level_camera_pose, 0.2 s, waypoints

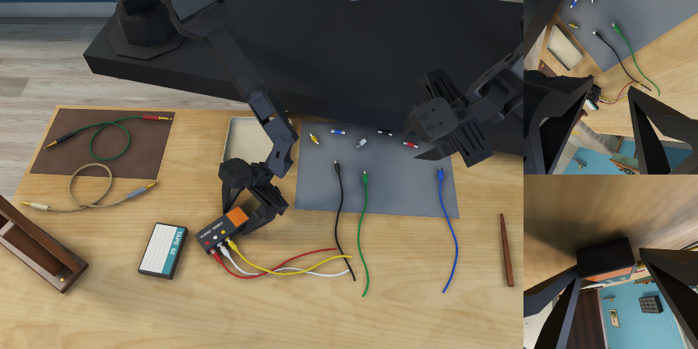R -122 808 422, -55 69 -46, 62 -3 -78, 64. L 200 607 446, -48 87 14, 40 35 -85, 40. Camera 824, -7 83 55, 100 8 0
R470702355445569454562497422064 L550652361452587514540535415040

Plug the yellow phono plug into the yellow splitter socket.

R469700357445570455562498422064 L550652361452587514539535415040
